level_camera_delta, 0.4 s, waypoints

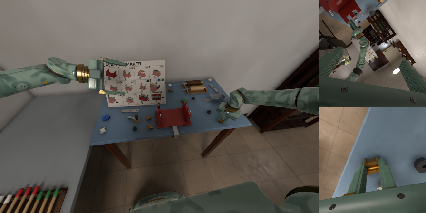R 395 571 393, -1 100 1, -74 -2 68, 23. L -162 262 396, 92 31 24, 8 -74 67, 110. Base. Camera 585, 0 74 67, 100 0 0

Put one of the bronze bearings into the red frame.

R497486500501499500477 L500500500
